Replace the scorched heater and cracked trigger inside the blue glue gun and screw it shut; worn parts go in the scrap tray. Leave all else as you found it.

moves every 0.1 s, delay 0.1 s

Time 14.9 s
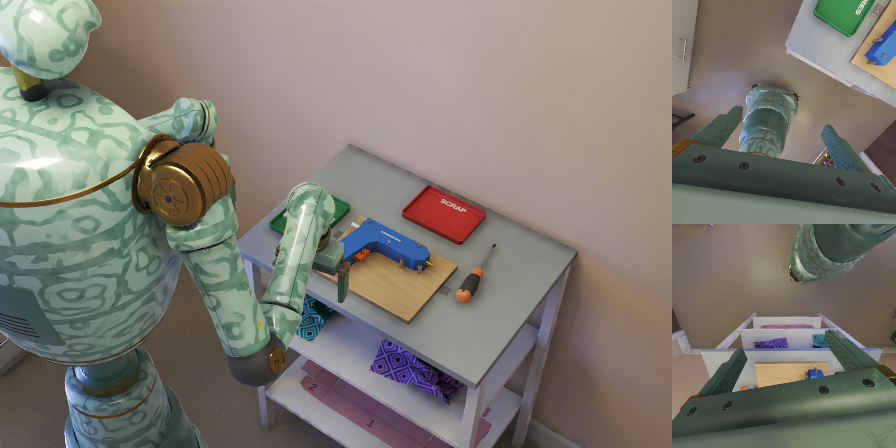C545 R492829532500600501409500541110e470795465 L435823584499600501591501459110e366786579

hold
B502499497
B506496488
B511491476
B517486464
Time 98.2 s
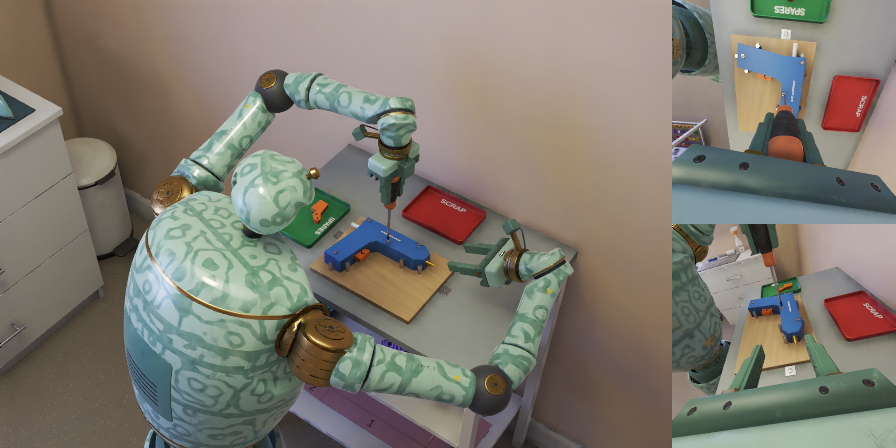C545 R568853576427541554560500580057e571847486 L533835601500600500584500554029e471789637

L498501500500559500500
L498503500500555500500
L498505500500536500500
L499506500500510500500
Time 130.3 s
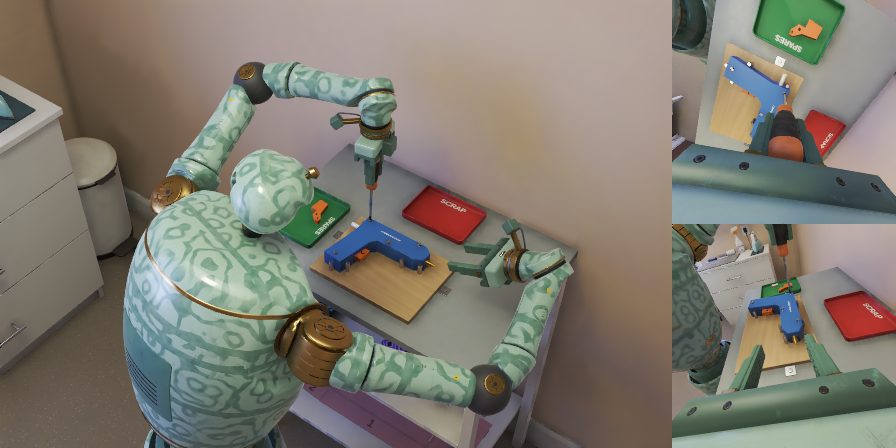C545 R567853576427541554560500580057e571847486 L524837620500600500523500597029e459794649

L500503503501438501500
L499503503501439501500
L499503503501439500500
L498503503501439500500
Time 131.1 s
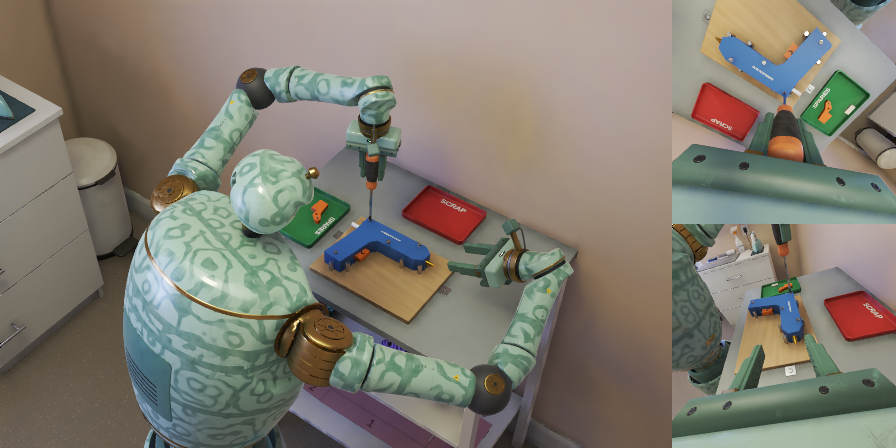C545 R567853576427541554560500580057e571847486 L523837621500600500400500507029e459799651

L498503501501438500500
L498503500501438500500e503515504
L498503500501439500500
L499503500501439500500
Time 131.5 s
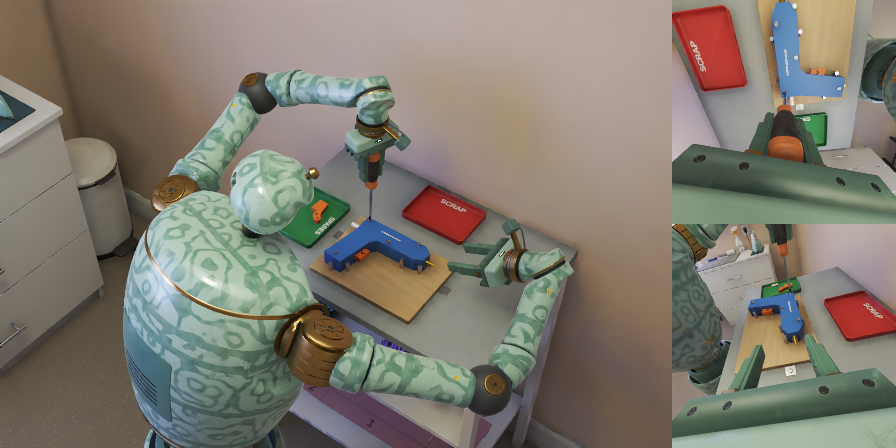C545 R567854576427541554560500580057e571847486 L522837621499600500430500428029e461803652

L499503499501439500500
L499503499501443500500
L500503500501463499500
L500503501501484499500
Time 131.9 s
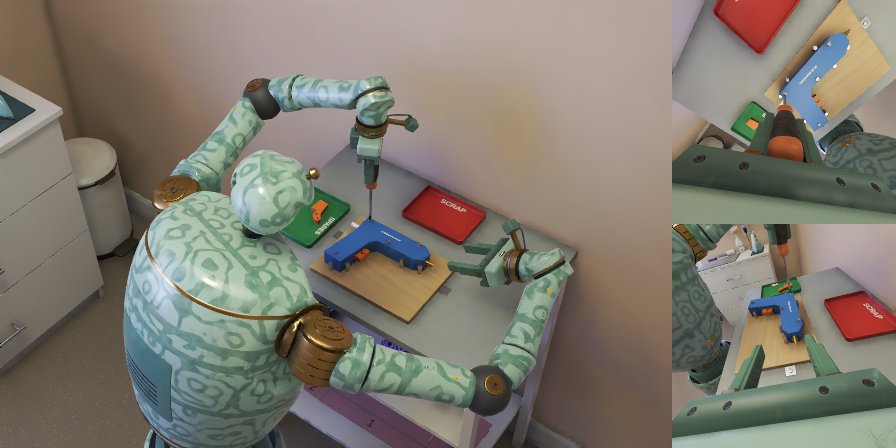C545 R567853576427541554560500580057e571847486 L522837620499600500496500400029e462807652

hold
hold
L501498501
L501494501501503500500
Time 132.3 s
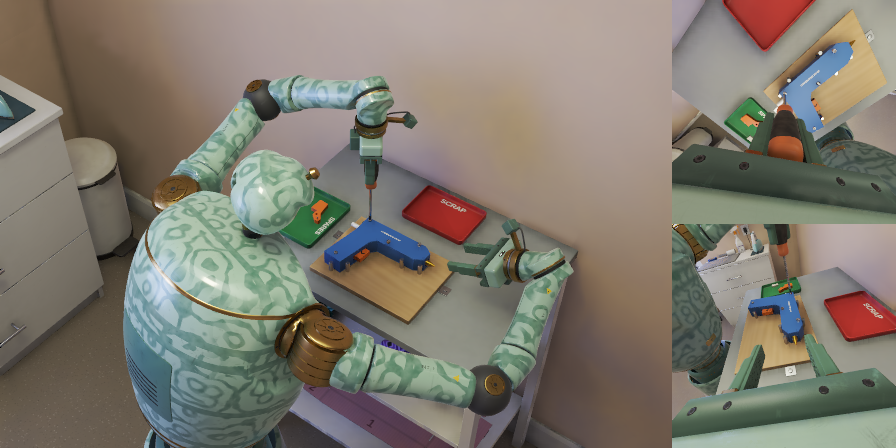C545 R567853576427541554560500580057e571847486 L522837620499600499499499400029e462807652

L500493502501523499500
L499496501500546499500
L500498501500557499500
L501499501500559500500
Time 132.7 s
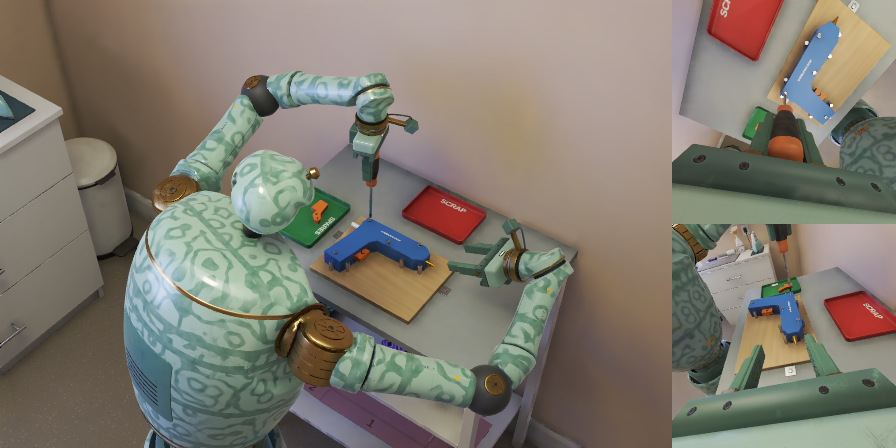C545 R567853576427541554560500580057e571847486 L522835621500600500448500415029e461803652

L501499501500560500500
L501499500500560500500
L502499500500560499500
L502499499500560499500
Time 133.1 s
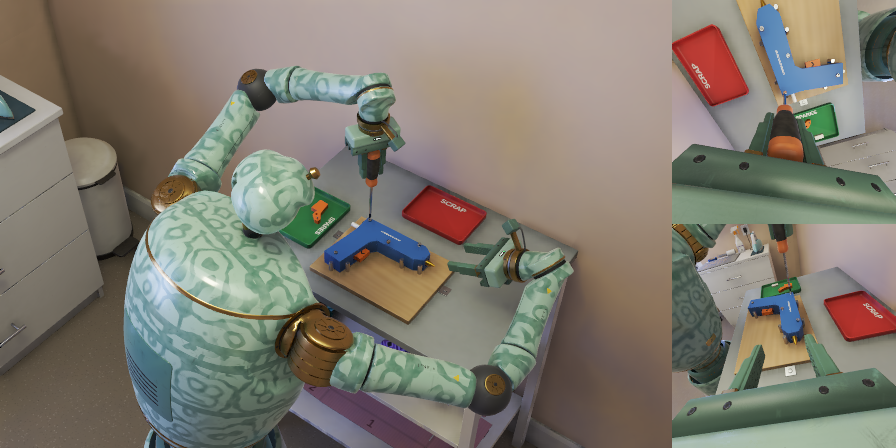C545 R568853576427541554560500580057e571847486 L523835621500600500401500485029e459798651

L501499499500559500500
L501499499500559500500e499495498
L501499498500560499500
L501499498500560499500
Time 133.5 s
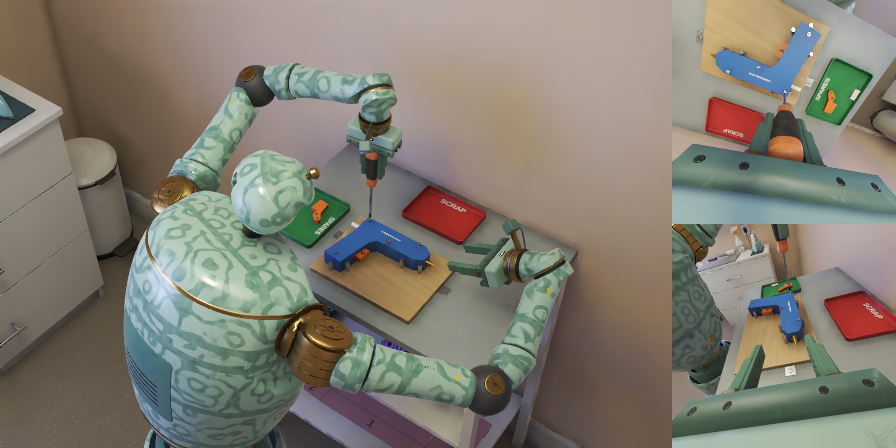C545 R568854576427541554560500580057e571847486 L524835621500600500424500565029e459795650

L500499498500560500500
L500499498500560500500
L500499498500560500500
L499499497500560500500
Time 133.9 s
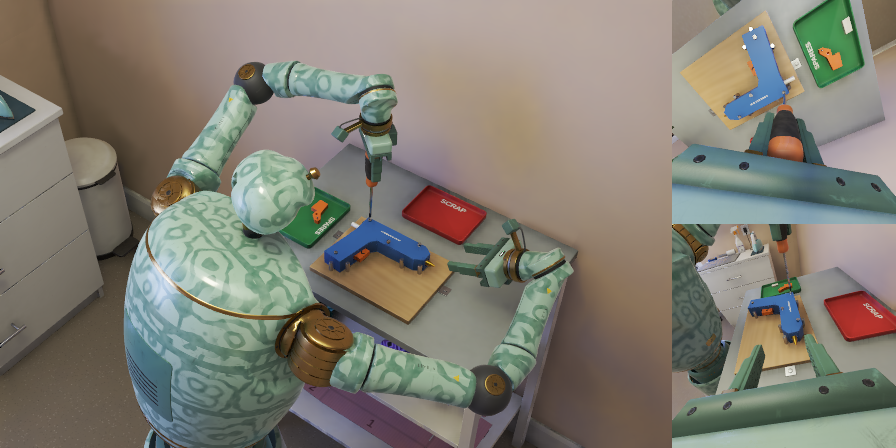C545 R568853576427541554560500580057e571847486 L524835620500600501501499600029e458792648

L498499497500560500500
L498500498499560500500
L498499498499560500500
L497499499500559500500
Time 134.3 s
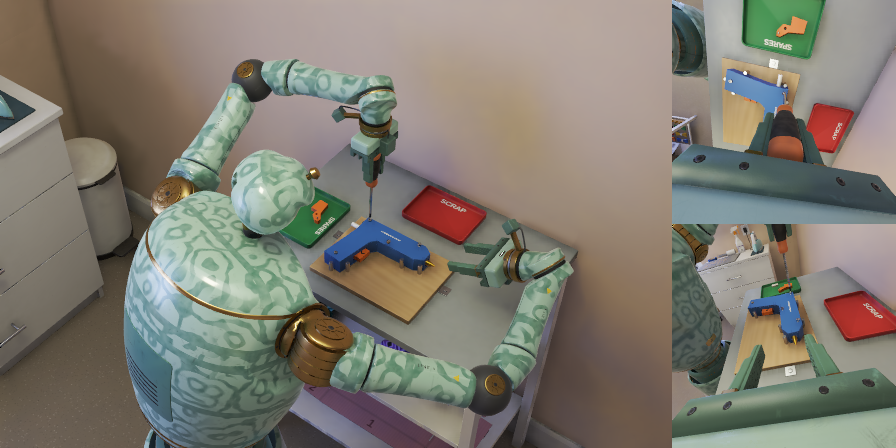C545 R568853576427541554560500580057e571847486 L524835619500600500577500564029e458790648

L497500499500559500500
L497503500500556500500
L498505500500536500500
L499506500500510500500
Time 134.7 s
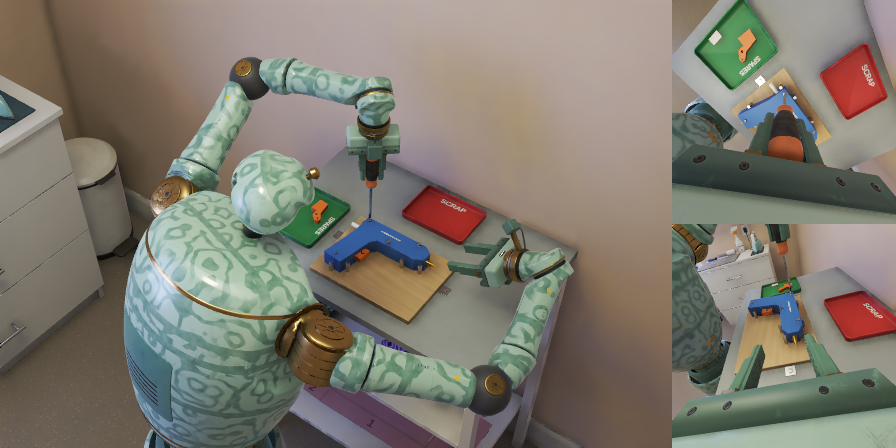C545 R567853576427541554560500580057e571847486 L523836619500600500600500496029e457789648

L501506500500478500500
L502506500500454500500
L502506501500442500500
L502506501500439500500
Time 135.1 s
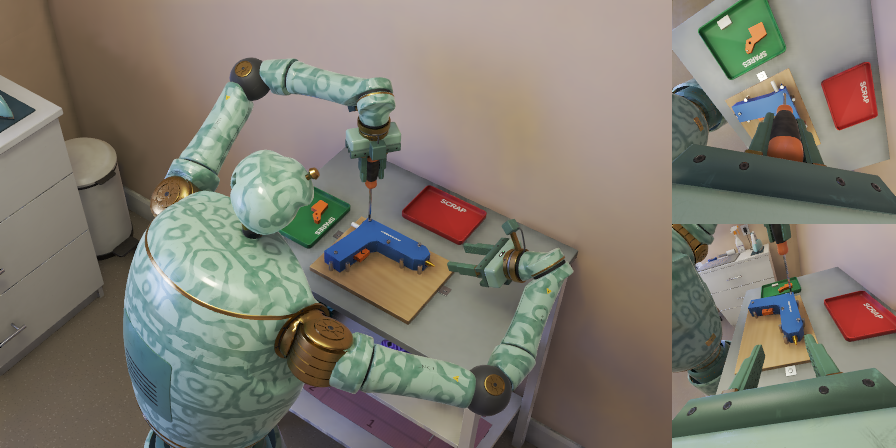C545 R567853576427541554560500580057e571847486 L523836619499600501589500546029e457790648

L502506502500439500500
L502506502500439500500e502513506
L502506503500439499500
L501506503501438499500
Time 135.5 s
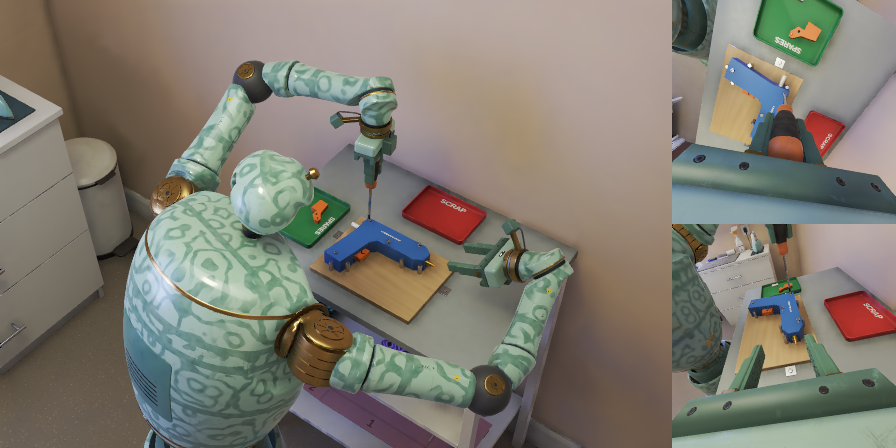C545 R567853576427541554560500580057e571847486 L524836620499600500523500597029e459793649

L501506503501438499500
L500506503501439500500
L500506503500439500500
L499506503500439500500
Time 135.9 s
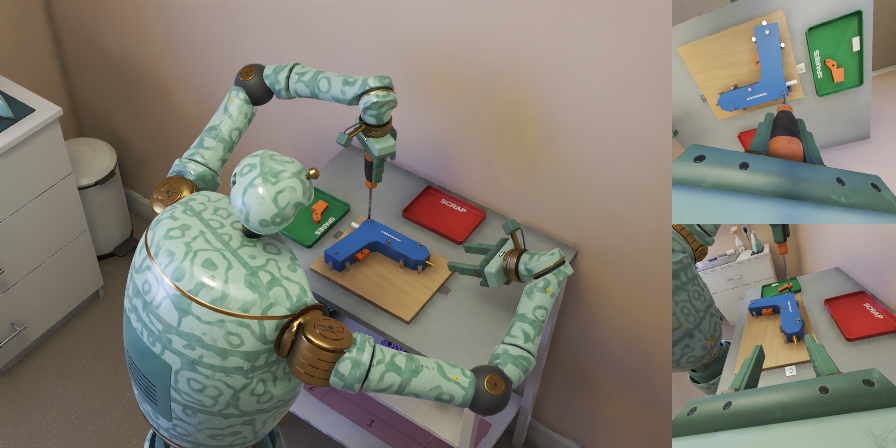C545 R567853576427541554560500580057e571847486 L524836621499600500440499580029e459795650

L499506502501439500500
L499506501501438500500
L498506501501438500500
L497503501500439500500
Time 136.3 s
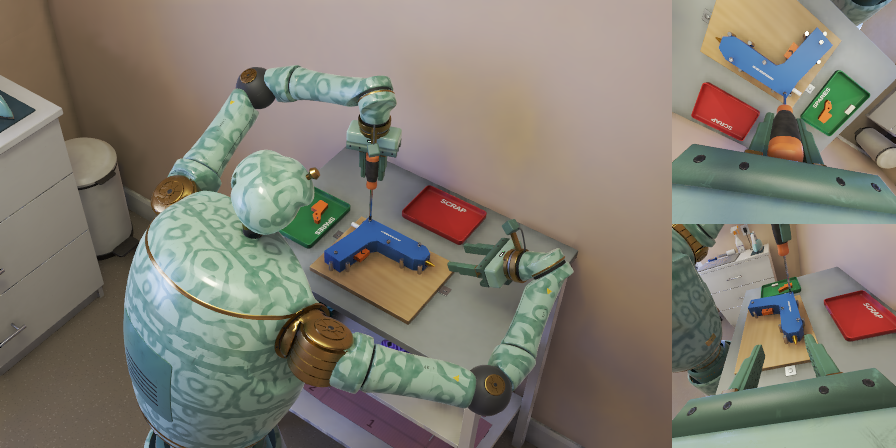C545 R567853576427541554560500580057e571847486 L523837621500600500400500506029e459798651

L498503501500439500500e504515504
L498503500500439501500
L499503499501439500500
L498503499501439500500
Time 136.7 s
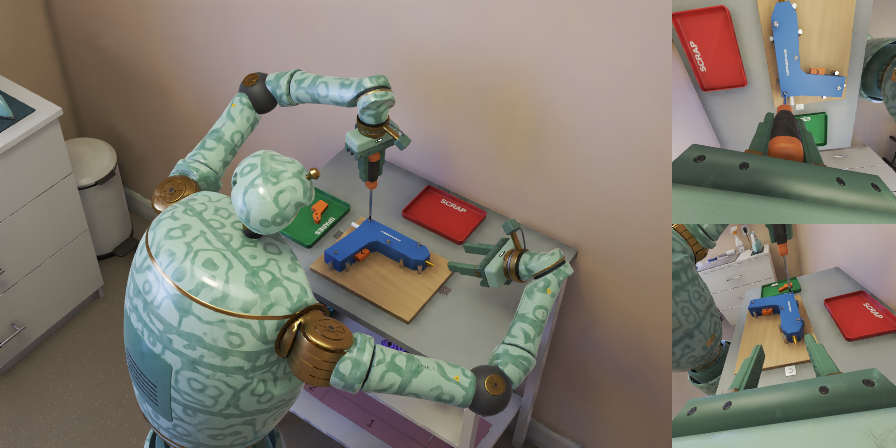C545 R567853576427541554560500580057e571847486 L522837621499600500430500428029e461803652

L499503499501439500500
L500503499501442500500
L500503500501462500500
hold
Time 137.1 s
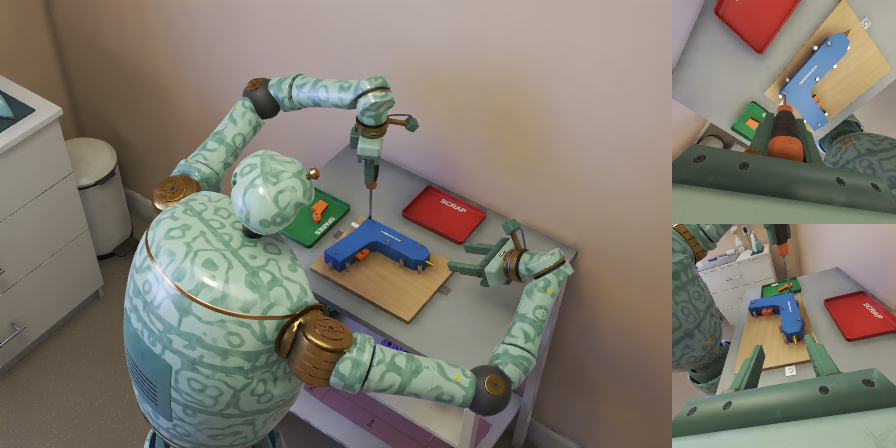C545 R567853576427541554560500580057e571847486 L522837620499600500497500400029e462806652

hold
L500503501501499499500
hold
hold
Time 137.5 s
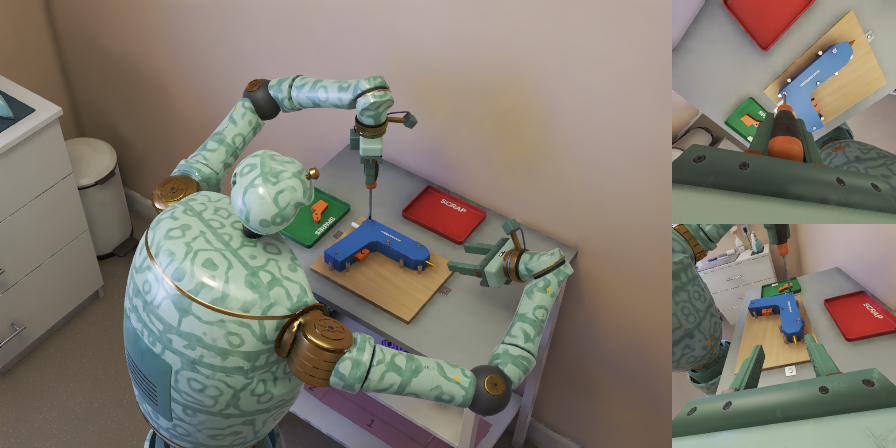C545 R567853576427541554560500580057e571847486 L522837620500600500499500400029e462807653

L501498501
L501494501501503500500
L501493502501523499500
L500496501501546499500
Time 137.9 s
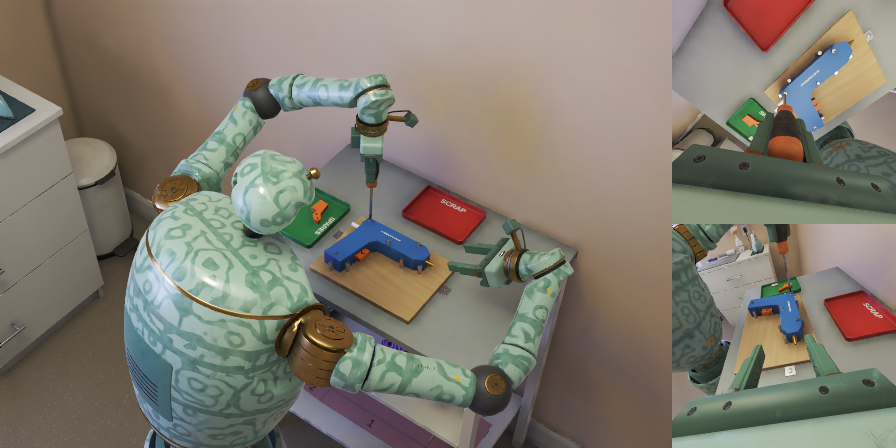C545 R568853576427541554560500580057e571847486 L522835621500600500486500401029e462805652

L500498501500557500500
L501499501500559500500
L501499501500560500500
L501499500500560500500
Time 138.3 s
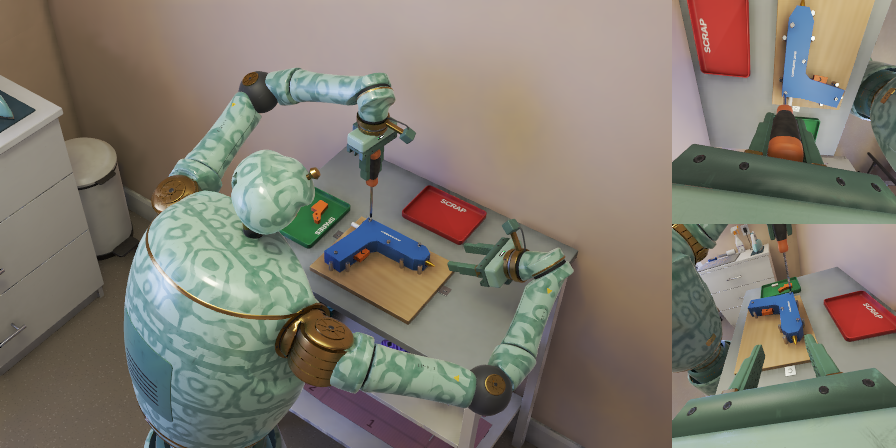C545 R568853576427541554560500580057e571847486 L523835621500600501417500445029e460800651

L501499500500560500500
L501500499500559499500
L501499499500559499500
L501499499500560500500e499495498
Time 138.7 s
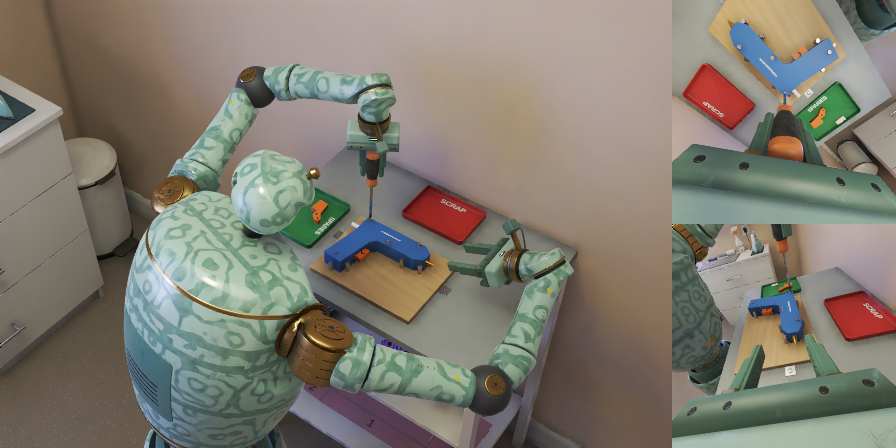C545 R568853576427541554560500580057e571847486 L523835621500600501404500527029e459796650

L501499498500560500500
L501499498500560500500
L501499498500560500500
L500499498499560500500
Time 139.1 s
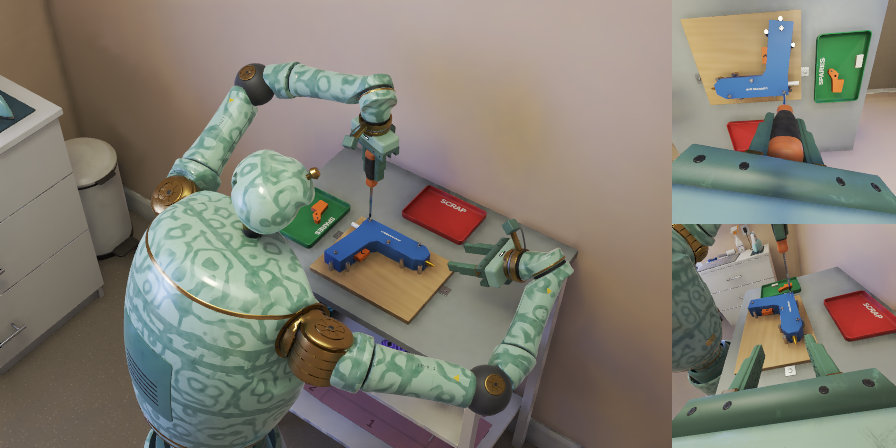C545 R568853576427541554560500580057e571847486 L524835621500600501459499591029e459793649

L499499497499560500500
L499499498500560500500
L499499498500560499500
L498499498500560500500
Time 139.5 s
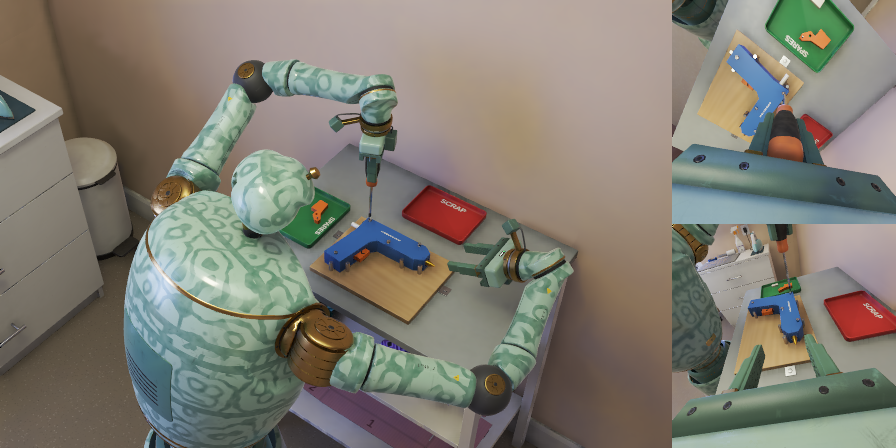C545 R568853576427541554560500580057e571847486 L524835620500600500543500590029e458791648

L497499498500559500500
L497500498500559500500
L498501499499560500500
L498502500499556500500
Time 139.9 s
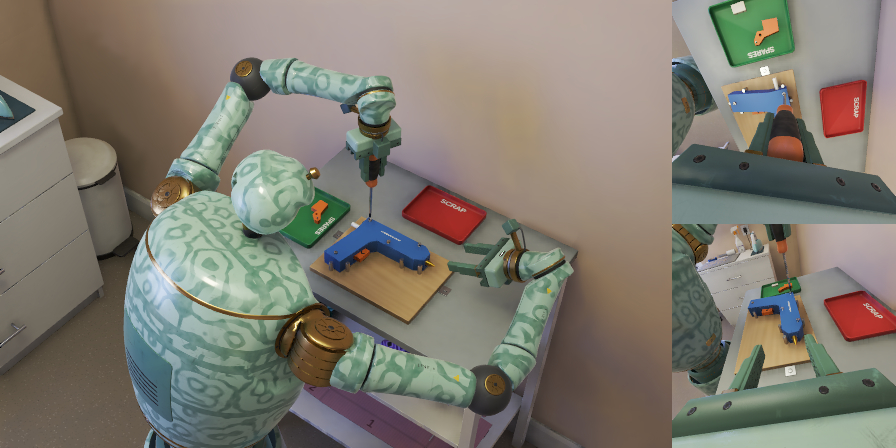C545 R567853576427541554560500580057e571847486 L523835619500600500597500526029e457789647

L498505500500536500500
L499506500500510500500
L500507500500478500500
L501507500500454501500
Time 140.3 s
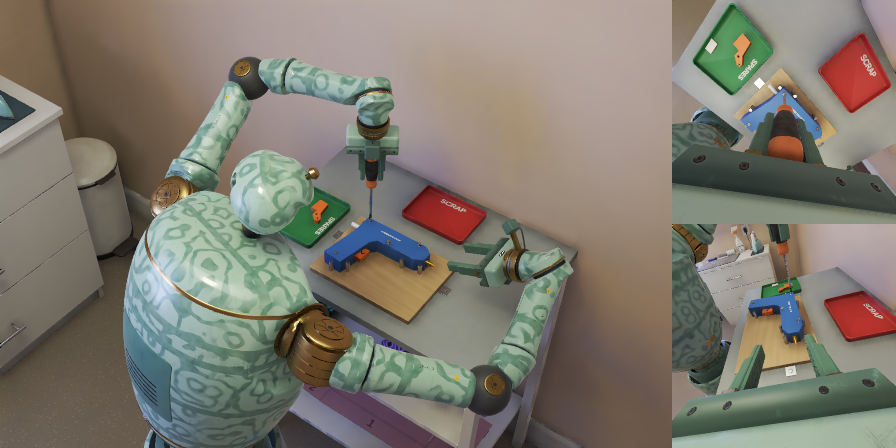C545 R567853576427541554560500580057e571847486 L523836619500600500600500507029e457789648

L502507501500442501500
L502507501500439501500
L501507502500438500500
L501507502500438500500e502511505
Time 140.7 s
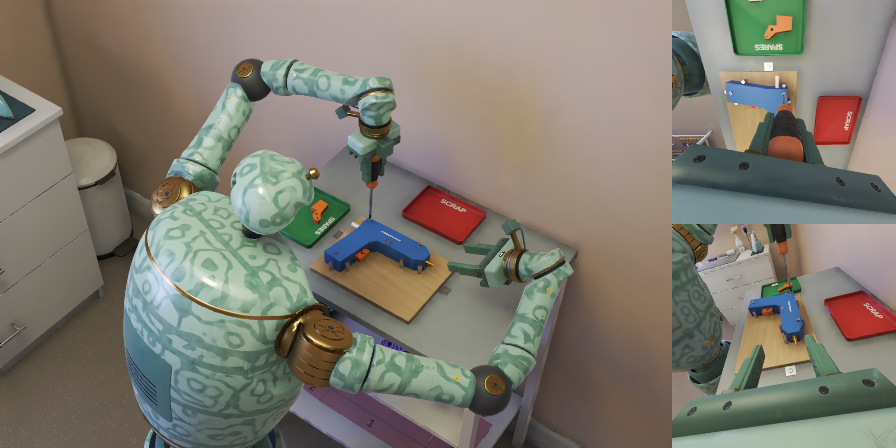C545 R567853576427541554560500580057e571847486 L524836619500600501561499579029e458791648

L500506503500438501500e504513505
L501505504500438501500e504511504
L499504503501438501500
L499504502501439500500
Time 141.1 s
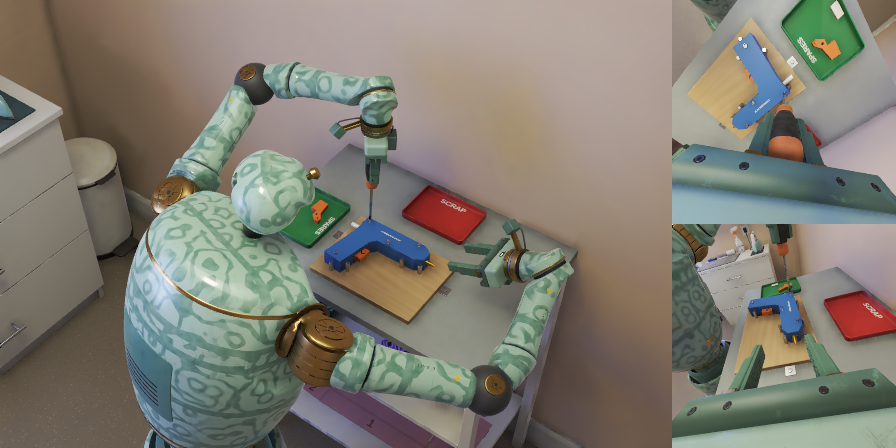C545 R567853576427541554560500580057e571847486 L524836620500600500478500598029e459794649

L499504503501439501500
L499504503501438501500
L498504502501438501500
L497503501501439500500
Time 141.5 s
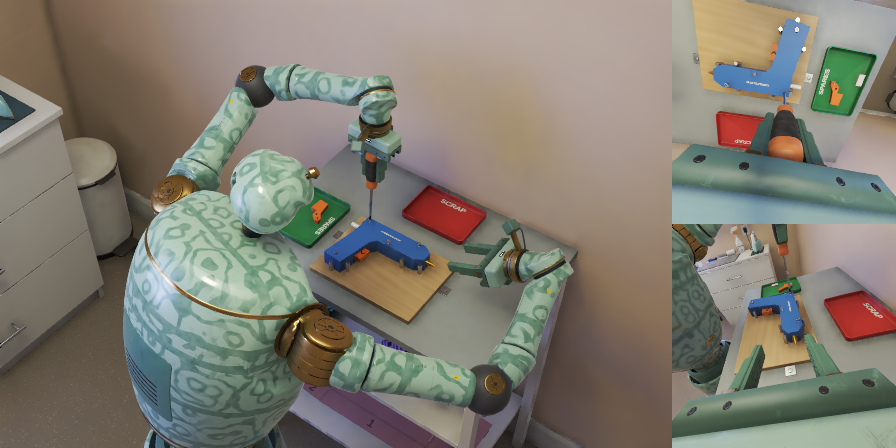C545 R567853576427541554560500580057e571847486 L524837621500600500411500546029e459797650

L498503501501439500500
L498503501500438500500
L498503501500438500500
L498503500501443500500
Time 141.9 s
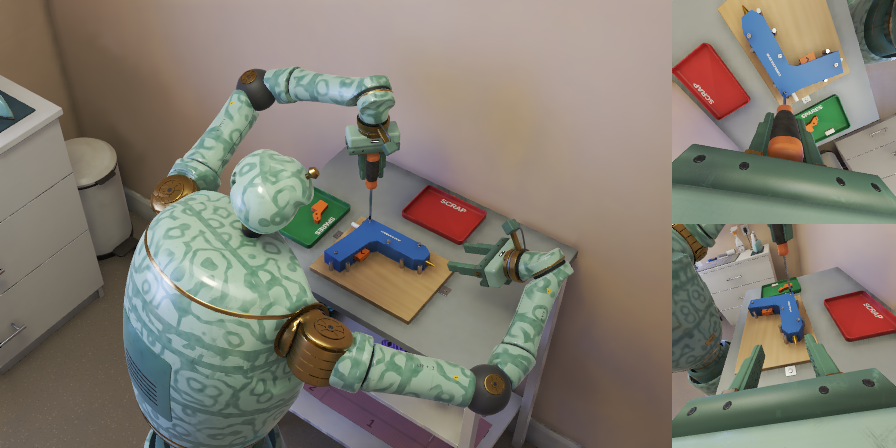C545 R567853576427541554560500580057e571847486 L523837621500600500407500462029e459800652

L499503500501463500500
L500503500501484500500
hold
hold
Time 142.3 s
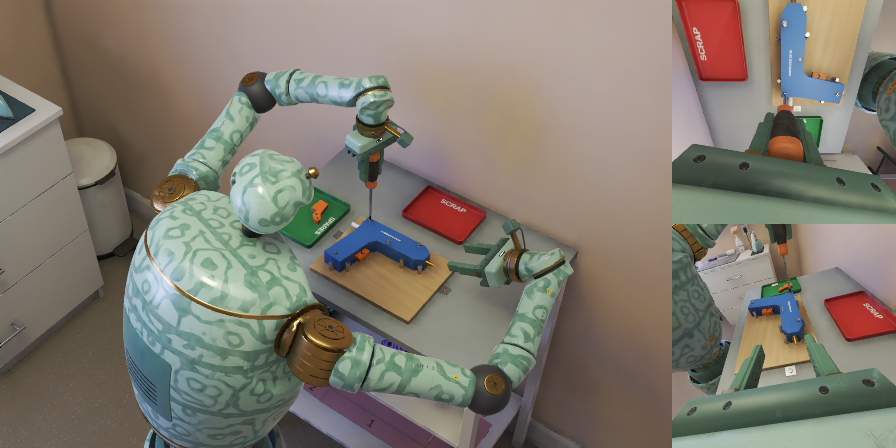C545 R567853576427541554560500580057e571847486 L522837621499600500425500434029e460802652

L500499501
L500496501
L500492501
L500489500501504499500
L500491499500523500500e501494497
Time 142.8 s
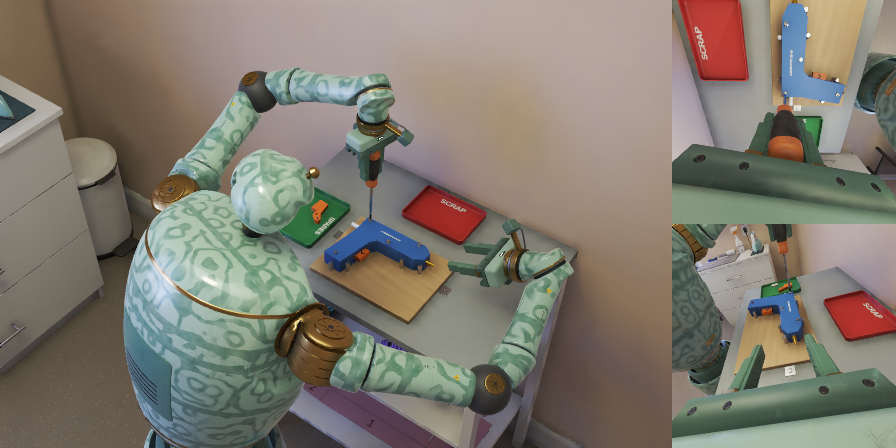C545 R568853576427541554560500580057e571847486 L523835621500600500425500434029e460800651

L501495499500544500500
L500496498500555500500
L497495494500558500500
L494494491500558500500
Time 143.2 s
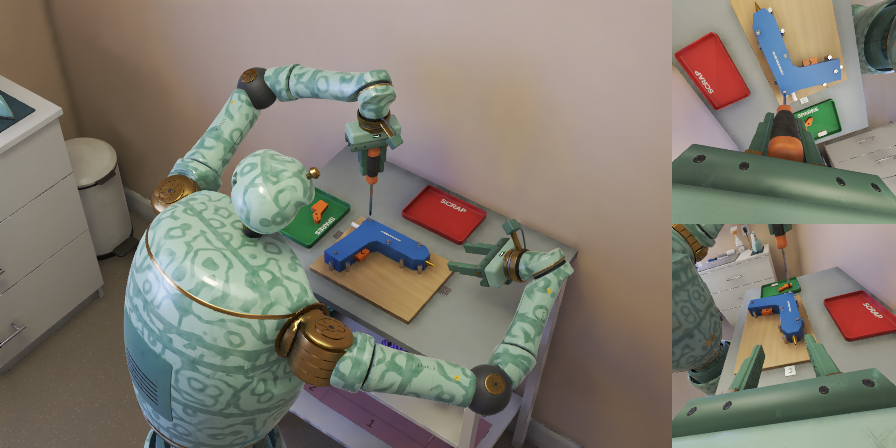C545 R568853576427541554560500580057e571847486 L523833621500600500400500491029e459796650

L493495488500558500500
L491495486499557500500
L489495483499557500500
L487496482499557500500
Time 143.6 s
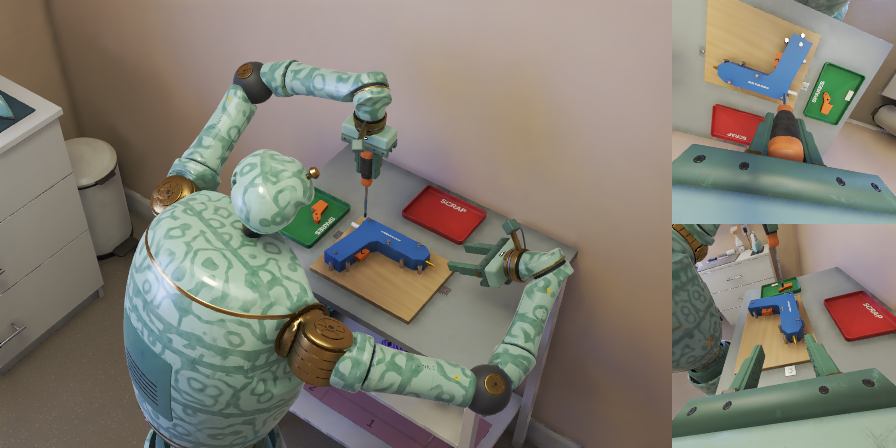C545 R568853576427541554560500580057e571847486 L520831616500600500427499568029e457792649

L486497480500558500500
L485498480500558500500
L485499480499558500500
L484499480499557500500
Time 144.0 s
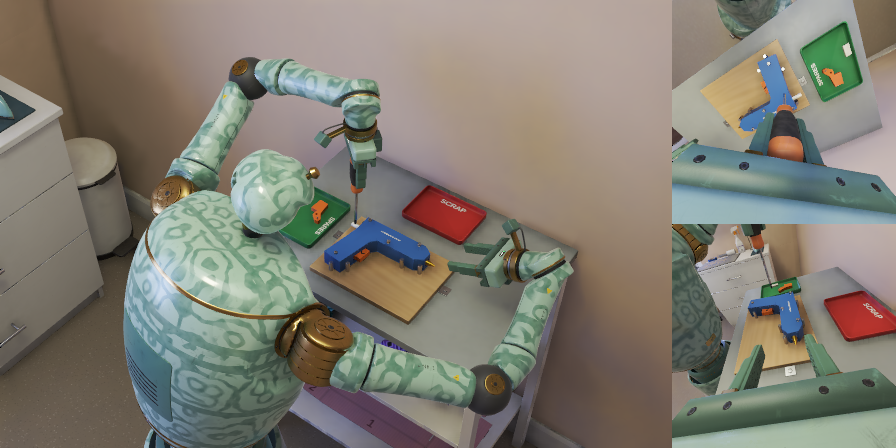C545 R568853576427541554560500580057e571847486 L514830607500600501502499600029e456789648

L484500480499557500500
L485500482500558500500
L486501483500558500500
L487501485500557501500
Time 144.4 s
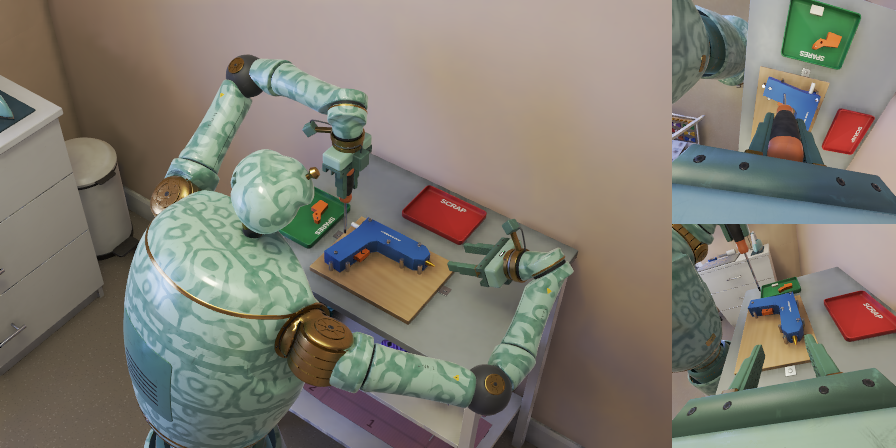C545 R568853576427541554560500580057e571847486 L508830600500600501575499566029e455787647

L488501487500557501500
L490501490499558500500
L493502493499558500500
L495502496500557500500
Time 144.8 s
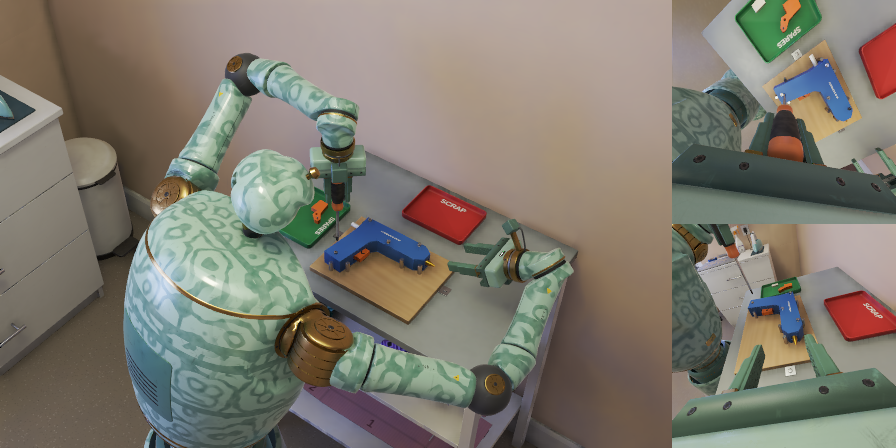C545 R568853576427541554560500580057e571847486 L504831595500600500599500488029e454786647

L497502498500554501500
L499501500500535501500
L500500500
hold
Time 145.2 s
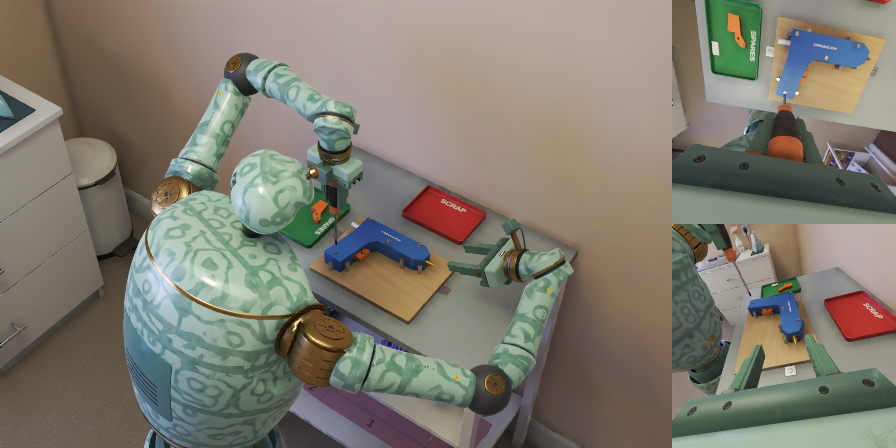C545 R568853576427541554560500580057e571847486 L503832594499600500574501433029e454786647

hold
L498506498
L498513497
L498516498
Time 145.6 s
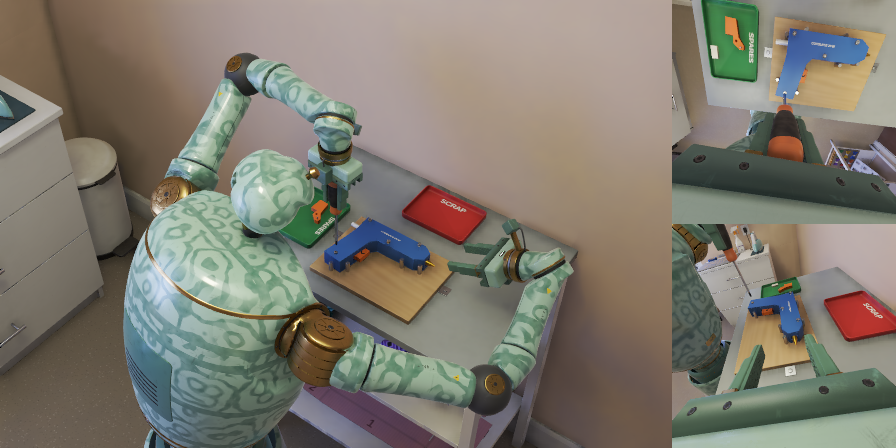C545 R567853576427541554560500580057e571847486 L503834594499600501574501433029e455787647

L499513499500497500500
L500507499500478499500
L501504499501456500500
L502504500500444500500
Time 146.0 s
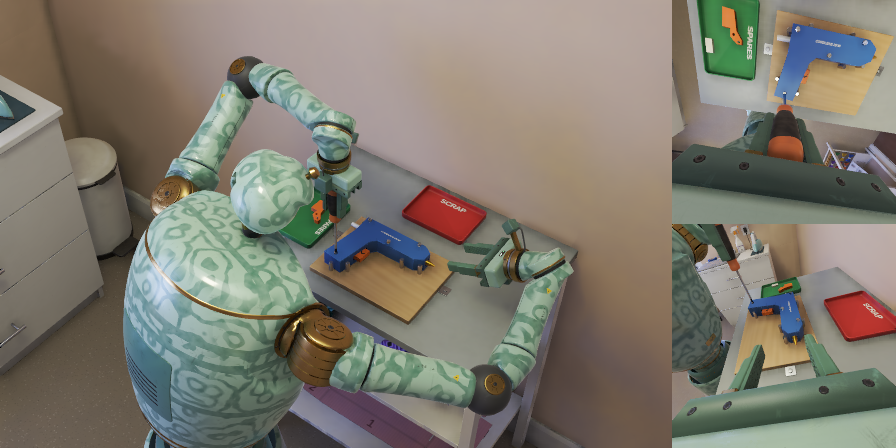C545 R567853576427541554560500580057e571847486 L502837593500600500586500449029e456789648

L502504500500442500500
L502504501500442500500
L502504501501442500500
L502504501501442500500e505508502
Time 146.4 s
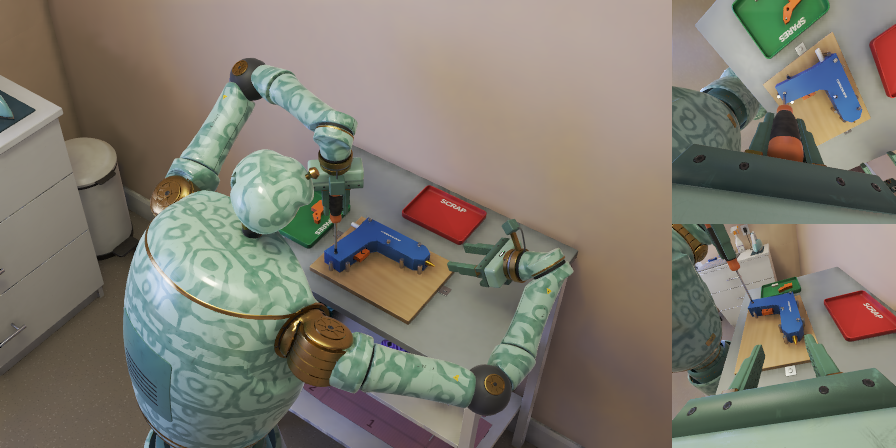C545 R567853576427541554560500580057e571847486 L504837593500600500596500529029e457791648

L501504502501442500500e505509502
L501504503500442500500
L501504503500441500500
L500504503501441500500
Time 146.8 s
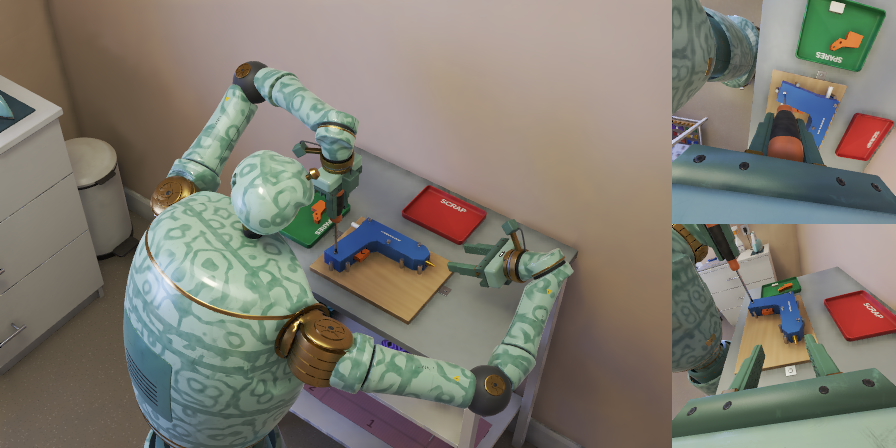C545 R567854576427541554560500580057e571848486 L504837593500600500543500590029e459793649

L500504502501442500500
L499504503500442500500
L499504503500442500500
L499504503500442500500
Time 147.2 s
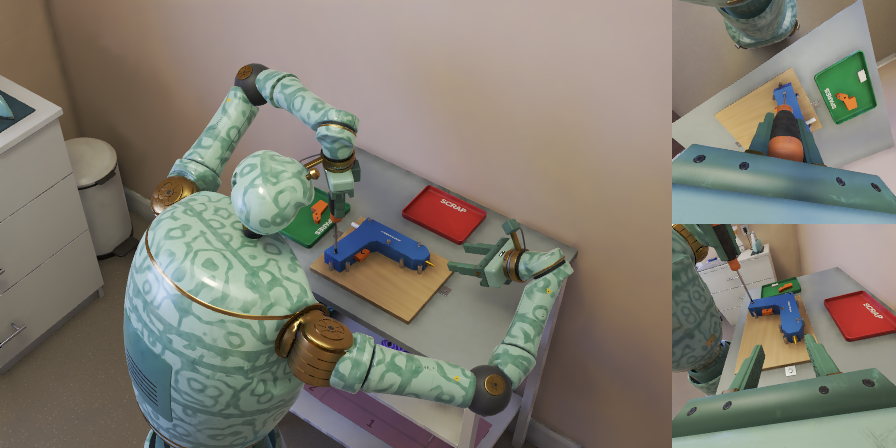C545 R567853576427541554560500580057e571847486 L504837594500600500462500593029e459795650

L499504502500442501500
L498504502500442500500
L497504501501442500500e506513502
L497504501500442500500
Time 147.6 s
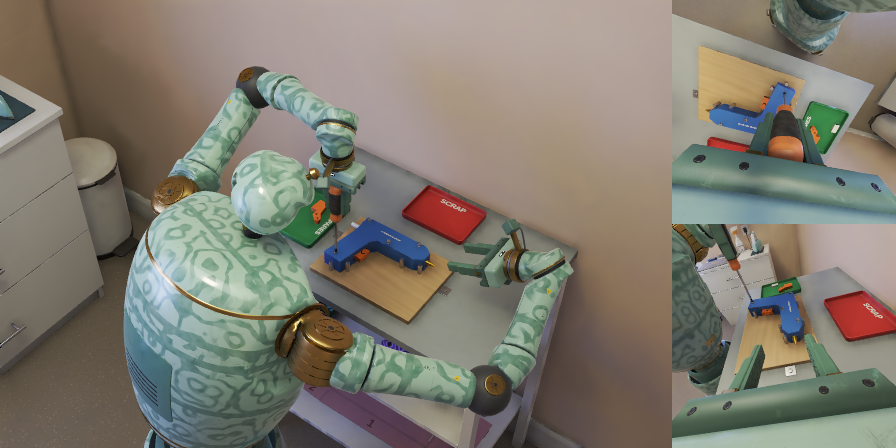C545 R567853576427541554560500580057e571848486 L504837595500600500406500535029e460799651

L498504501500442500500
L498504501500441500500
L498504500500441500500
L498504499500442500500
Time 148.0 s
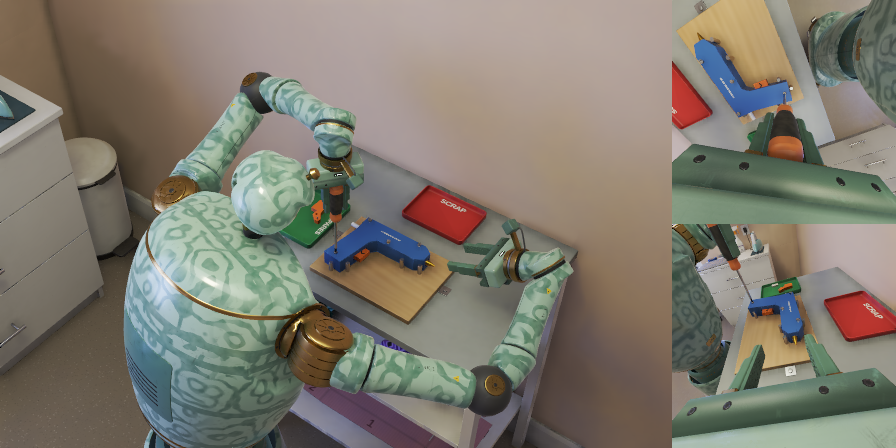C545 R567853576427541554560500580057e571848486 L503837595500600500411500454029e462803651

L498504499501446500500
L499504500501465500500
L500504500500486500500
L500504501500497500500
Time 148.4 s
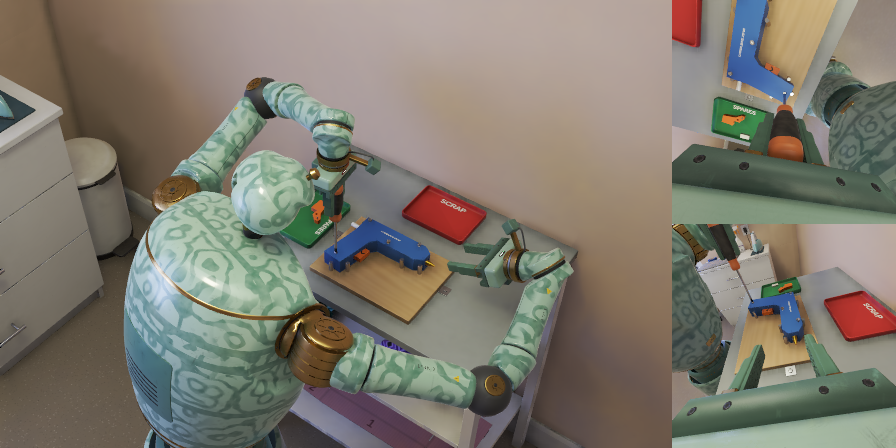C545 R567853576427541554560500580057e571848486 L502837595500600500454500411029e463805651

hold
L500503501
L500499500
L500494500501504500500
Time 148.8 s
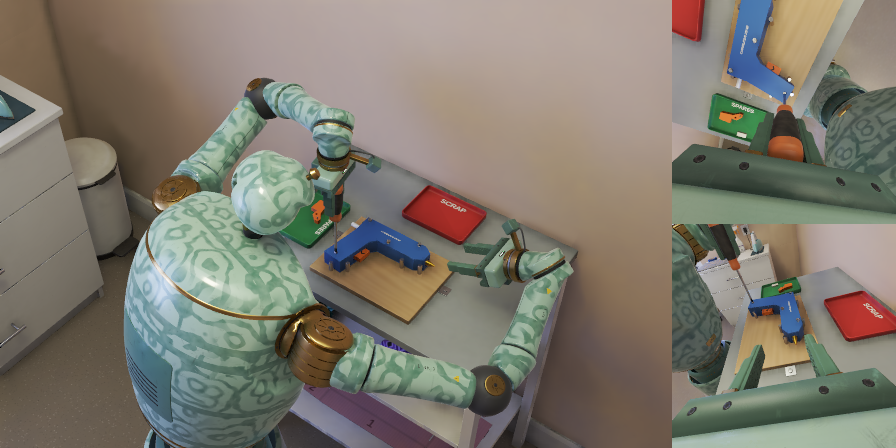C545 R567854576427541554560500580057e571848486 L502837595500600500455499411029e463805651

L500493501501524500500
L500496501500546500500
L501499501500557500500
L502499501500559500500
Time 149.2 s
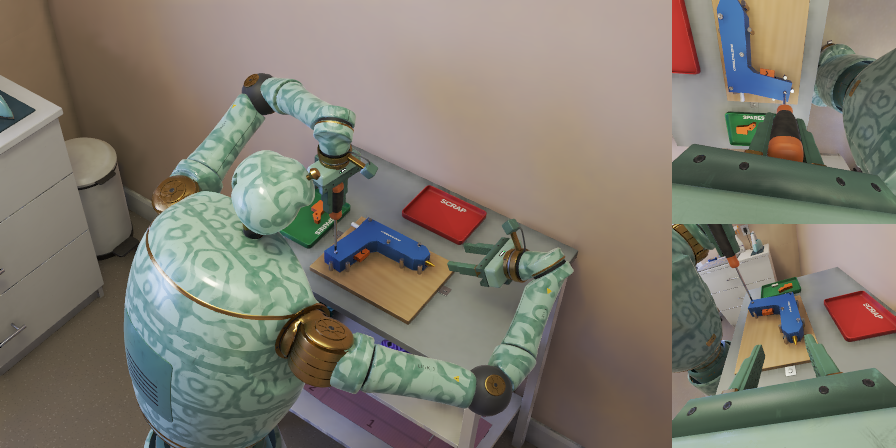C545 R567853576427541554560500580057e571848486 L503836595499600501415500447029e461801651

L502499500500559500500
L502499499499560500500
L502499499499560500500
L501499499500560500500
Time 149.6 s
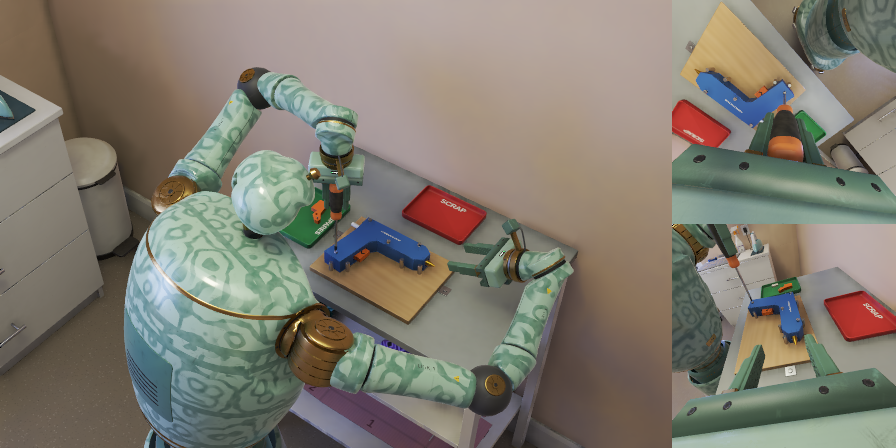C545 R568853576427541554560500580057e571848486 L504835595499600500405499530029e460797650

L501499498500559500500
L501499498499559500500
L500500498499560500500
L500500497500560499500
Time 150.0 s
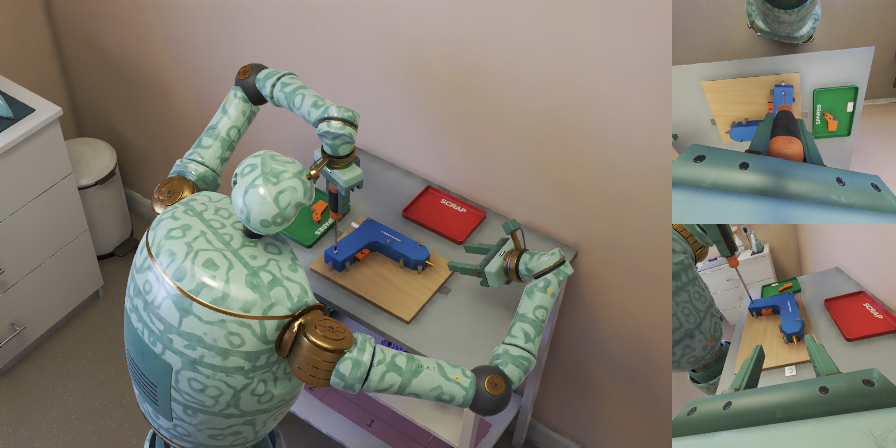C545 R568853576427541554560500580057e571848486 L504835595499600500461500592029e459794649

L499499497500560499500
L499499497500560500500
L498499498500560501500
L498499498500560500500
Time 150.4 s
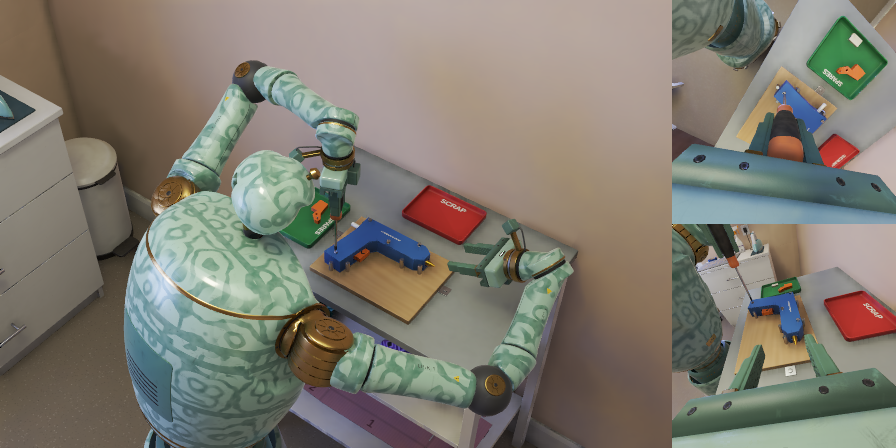C545 R568853576427541554560500580057e571848486 L504835594500600501545499589029e458791648

L498499498499560500500
L497500498499560500500
L497500499500560501500
L497499499500560500500
